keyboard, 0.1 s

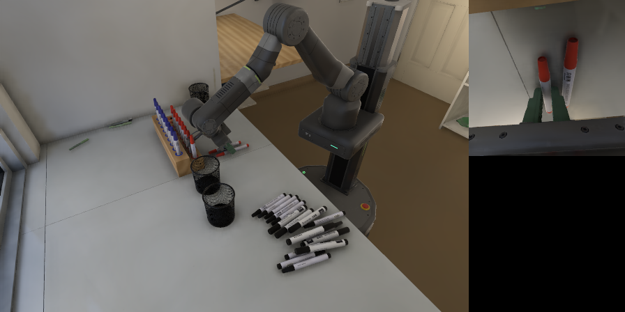R -41 666 814, 45 86 22, -43 0 90, 13. Base. Camera 1503, -3 65 76, 100 4 0

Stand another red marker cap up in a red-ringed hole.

> r5 x12
